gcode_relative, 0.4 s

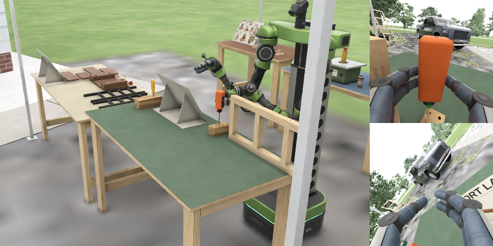R 535 -337 1168, 97 22 -6, 11 -70 -71, 12, tips 0 -15 146, 12 14 147, -12 14 147. L 529 -104 1016, 93 35 -14, 35 -94 1, 35, tips 0 27 145, 12 -26 146, -12 -26 146. Base. Camera 1955 1692 1815, -51 -77 -38, -84 55 0

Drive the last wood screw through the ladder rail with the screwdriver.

T1 G91 G1 X0.0 Y0.0 Z0.0 A0.0 B0.0 C0.0 S12.8
T2 G91 G1 X0.1 Y-0.1 Z20.9 A0.0 B0.0 C0.0 S20.5
